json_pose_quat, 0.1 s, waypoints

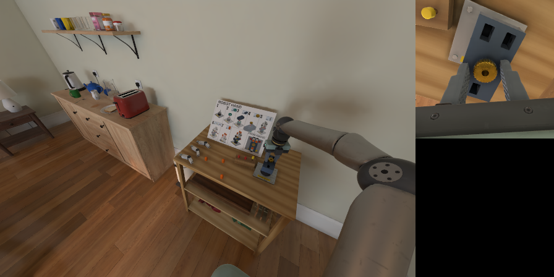R 627 158 922, 0 0 -100, 45 -90 0, 38. Base. Camera 6 194 1485, 67 39 -63, 51 -86 0
{"arm": {"position": [0.627, 0.158, 0.922], "rotation": [0.001, -0.974, -0.229, -0.001], "gripper": 0.038}, "base": [0.000, 0.000, 0.000]}

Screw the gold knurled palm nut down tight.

{"arm": {"position": [0.628, 0.157, 0.922], "rotation": [0.002, -0.936, -0.351, -0.002]}}
